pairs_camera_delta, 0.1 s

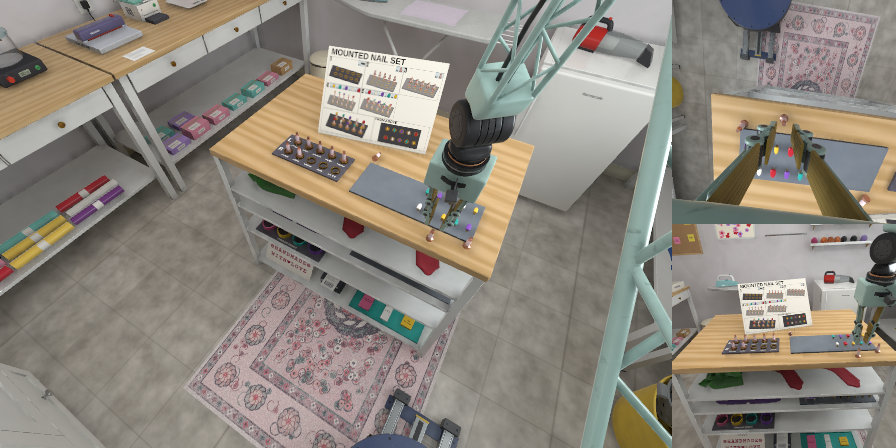R 276 -13 857, 5 50 86, -86 -41 29, 30. Camera 778, 0 -60 -80

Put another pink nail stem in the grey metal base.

position x=+0 y=+3 z=+5 rotation rx=-0.6 ry=+0.5 rz=-0.3
